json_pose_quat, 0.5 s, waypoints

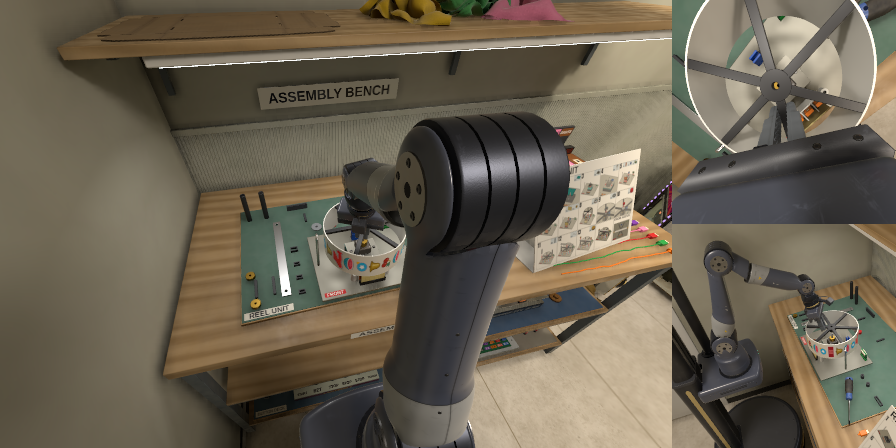R 493 -58 162, 23 -14 -96, -49 -87 1, 11. Base. Camera 20 133 688, 69 -18 -70, -25 -97 0
{"arm": {"position": [0.493, -0.058, 0.162], "rotation": [0.037, 0.958, -0.253, 0.128], "gripper": 0.011}, "base": [0.000, 0.000, 0.000]}

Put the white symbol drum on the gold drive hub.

{"arm": {"position": [0.491, -0.058, 0.137], "gripper": 0.000}}
